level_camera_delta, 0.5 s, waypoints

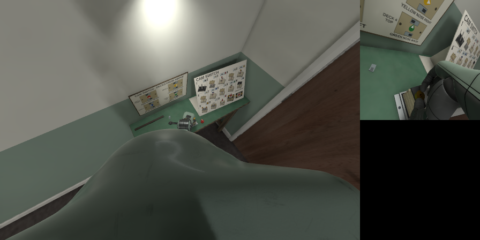R 49 893 430, 1 100 2, 33 -2 95, 8, tips 23 36 128, 24 75 130, 8 52 86, -13 48 77. Camera 965, 0 89 45, 100 0 0

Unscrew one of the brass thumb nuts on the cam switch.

R500500501501447500492t500505498i501494498m500500492r500501494
